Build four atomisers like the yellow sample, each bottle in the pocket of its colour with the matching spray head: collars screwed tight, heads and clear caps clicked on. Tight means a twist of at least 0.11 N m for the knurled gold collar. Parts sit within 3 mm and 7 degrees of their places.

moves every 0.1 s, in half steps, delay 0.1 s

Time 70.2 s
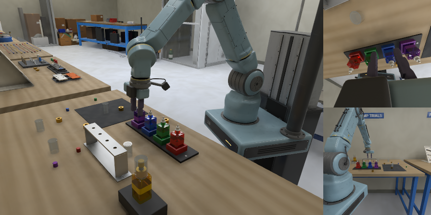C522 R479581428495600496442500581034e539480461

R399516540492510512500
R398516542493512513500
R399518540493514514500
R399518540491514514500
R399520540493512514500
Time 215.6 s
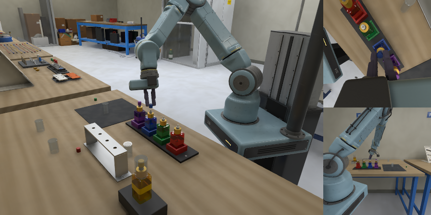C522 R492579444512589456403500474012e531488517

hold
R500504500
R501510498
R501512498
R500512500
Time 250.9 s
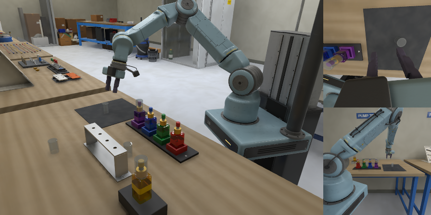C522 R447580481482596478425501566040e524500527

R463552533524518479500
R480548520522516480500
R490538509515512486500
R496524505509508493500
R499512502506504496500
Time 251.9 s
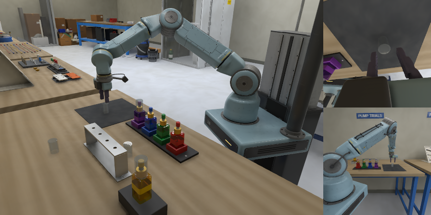C522 R438594489500600500437500578040e509511514

R502522501
R500530500
R497532501
R497526501
R499514502
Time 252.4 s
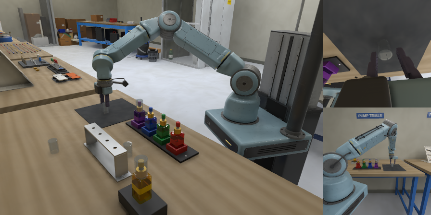C522 R438600489500600500437500578040e507513515

hold
R500502500
R500500500500500500481
hold
hold
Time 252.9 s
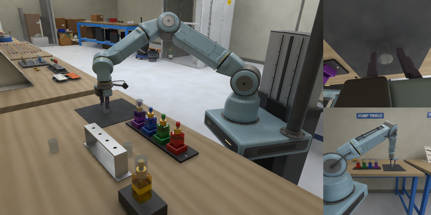C522 R438602490500600500437500578039e506514515

hold
hold
hold
R500500500500500500490
hold
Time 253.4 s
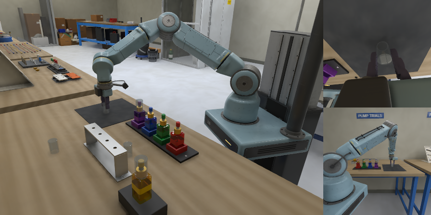C522 R438602490500600500437500578028e507514515

hold
hold
hold
R501486498
R506468496
R519450483e522466499
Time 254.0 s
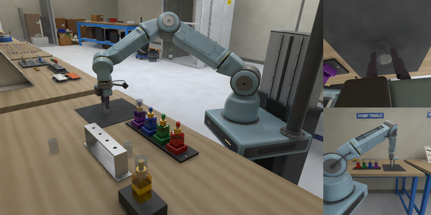C522 R438601490500600500437500578028e507514515

R537438469e531452496
R552434455
R559436447
R562444446
R565448443
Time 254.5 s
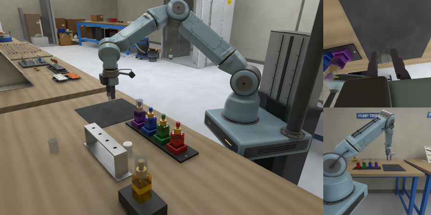C522 R449585480499600500437500578028e516500512

R568452439
R571454438
R571458438e545458476
R571462438e542462477
R572468436
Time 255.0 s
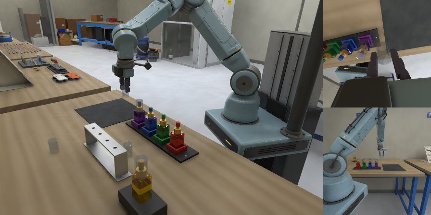C522 R468572464500600500437500578028e529486505

R573472433
R572482436
R568494439
R555512452
R540526465
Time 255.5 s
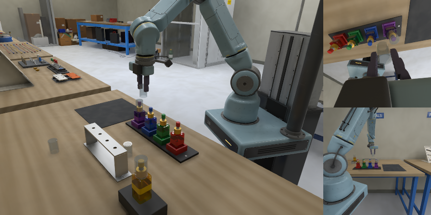C522 R487566446500600500437500578028e539477496

R519526481
R506520494
R501512498
R500504500
hold
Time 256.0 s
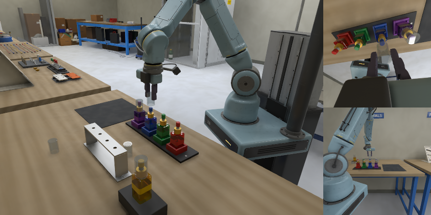C522 R493572441500600500437500578028e538477493

hold
R499510502
R499522502e483512505
R497532501
R498534499
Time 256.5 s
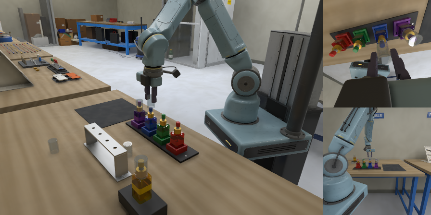C522 R493575442500600500437500578028e537478494

R501532498
R500526500
R500522500
R500522500
R500518500
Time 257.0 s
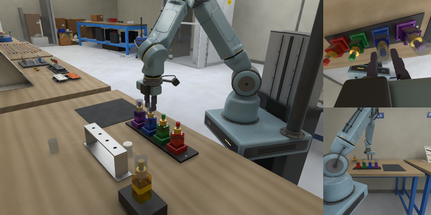C522 R493583441500600500437500578028e532481493

R500514500
R500512500
R500516500
hold
hold
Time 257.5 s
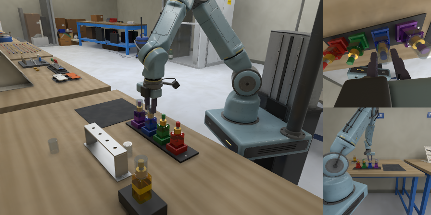C522 R493585441500600501437499578028e530482492

R500508500
R500500500
R500496500
R500492500
hold
R500496500
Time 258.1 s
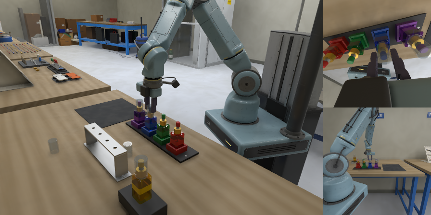C522 R493584442500600500437500578028e531482492

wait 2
R500502500
R500506500500500500512
hold
R503502499
hold
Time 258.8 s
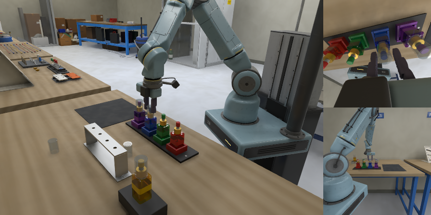C522 R492584442500600500437500578038e531482492

R500500500
hold
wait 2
R501488498
R501474496
R493466495
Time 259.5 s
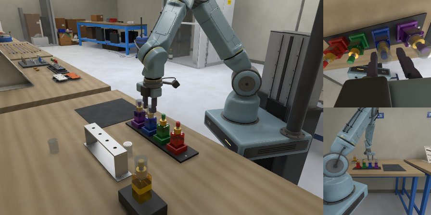C522 R493583441500600500437500578040e531482492

R479466493499498502500
R452476481497496503500e478514501
R426488469497496503500e453532494
R410502466497494503500e441544485
R407508463495492507500e441550481
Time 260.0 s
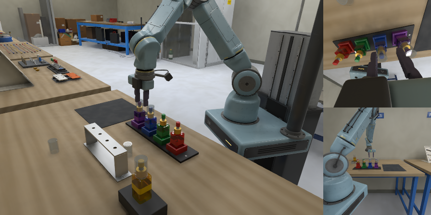C522 R483576437499600498435500576040e529483492

R405512462493490508500
R403514461490488509500
R402516461490486511500
R403518461487486512500
R404520459485484514500
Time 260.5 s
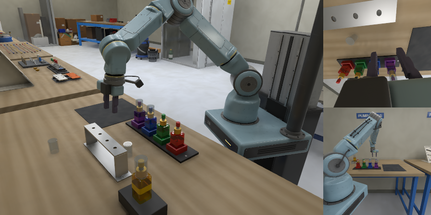C522 R457579427492599491428500569040e513498486

R404522459485482514500e448572484
R406524460487484512500e449578477
R406526460488486510500e454584469
R411528464488488509500
R418530467491490507500
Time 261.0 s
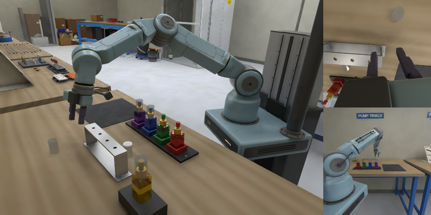C522 R431585416484596477418500557040e499518479

R432530471492492506500
R449530477494494504500
R467526486496496505500
R482520491497498503500
R492508497
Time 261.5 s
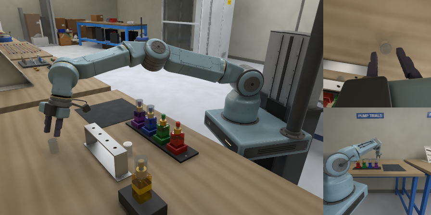C522 R415593409482594470414500551040e493538467

hold
hold
hold
R497512501
R497526501
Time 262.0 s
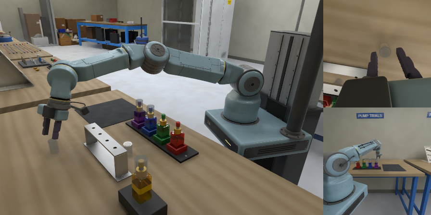C522 R414594409482593469414500551040e493539466

R497536501
R499536502
R497524501
R498512499
R500506500
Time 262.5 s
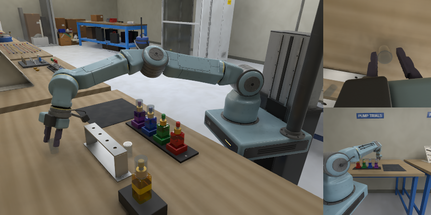C522 R413602409482593469414500551040e492543467

hold
hold
R500500500500500500481
hold
hold
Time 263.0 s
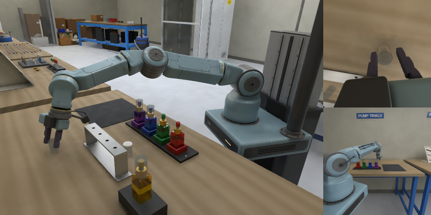C522 R413603409482593469414500551040e492544467

hold
hold
hold
hold
R500500500500500500490
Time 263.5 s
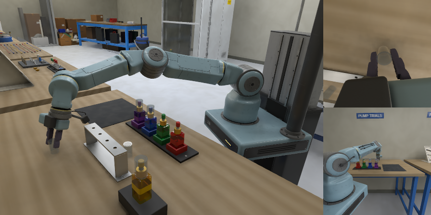C522 R413603409482593469414500551028e492544467

hold
hold
hold
hold
R500484500
R504464499
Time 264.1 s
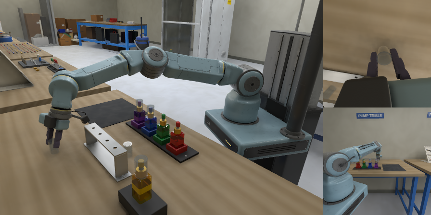C522 R413603409482593469414500551028e492544467

R522440504
R542424508
R563424514e525406562
R577434515e531406566
R589444517e541406564
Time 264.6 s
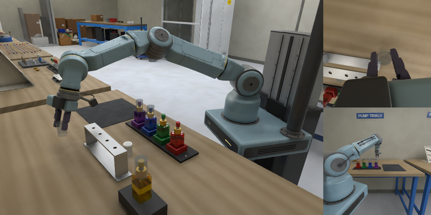C522 R424585411481593469414500551028e496527475

R596450517e547410557
R601456519e554414551
R603462520e558420546
R605468521500498500500e562426541
R605470521e564430536
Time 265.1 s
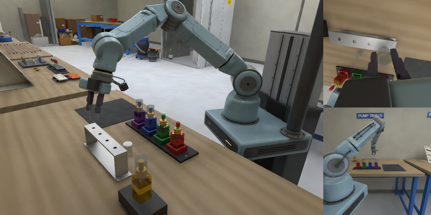C522 R451573416481593469414500551028e509503490

R607474521e568434531
R608478519e570438525
R608484519e571444521
R607488521
R605494521
